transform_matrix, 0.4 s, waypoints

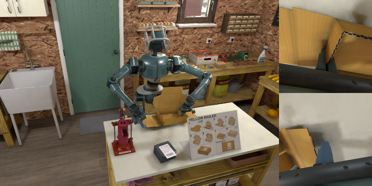R 501 -192 27, -7 37 -93, 20 -90 -38, 0. L 400 195 17, -17 -16 -97, 21 -97 13, 3. Base. Camera 1770 -471 1090, -85 16 -50, 17 98 3
right matrix: 0.977 0.203 -0.065 0.501 0.213 -0.904 0.371 -0.192 0.016 -0.376 -0.927 0.027; gripper: 0.000
left matrix: 0.963 0.207 -0.171 0.400 0.180 -0.970 -0.163 0.195 -0.200 0.126 -0.972 0.017; gripper: 0.003
base: 0.000 0.000 0.000

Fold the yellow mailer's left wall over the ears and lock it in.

right matrix: 0.979 0.183 -0.093 0.495 0.205 -0.844 0.495 -0.170 0.012 -0.504 -0.864 0.018
left matrix: 0.963 0.207 -0.174 0.400 0.178 -0.969 -0.168 0.195 -0.204 0.131 -0.970 0.004; gripper: 0.000
